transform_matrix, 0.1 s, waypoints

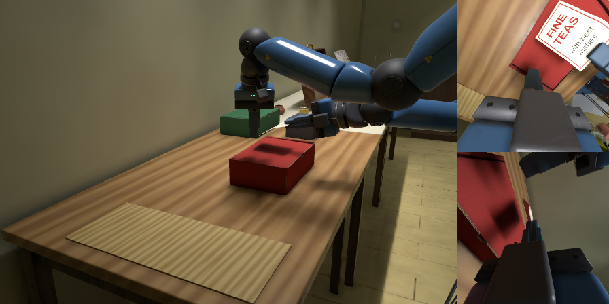R 595 14 154, 97 -1 -25, 25 0 97, 0. L 659 113 150, 9 -18 -98, -91 -42 -1, 0. Base. Camera 274 952 396, 46 -83 -31, -88 -48 -2
right matrix: 0.007 0.252 0.968 0.595 1.000 -0.002 -0.007 0.014 0.000 0.968 -0.252 0.154; gripper: 0.000
left matrix: 0.411 -0.907 0.092 0.659 -0.888 -0.422 -0.182 0.113 0.204 -0.007 -0.979 0.150; gripper: 0.000
base: 0.000 0.000 0.000

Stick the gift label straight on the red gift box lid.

right matrix: 0.003 0.254 0.967 0.594 1.000 -0.002 -0.003 0.023 0.002 0.967 -0.254 0.151
left matrix: 0.404 -0.909 0.104 0.658 -0.891 -0.417 -0.179 0.113 0.206 -0.021 -0.978 0.149
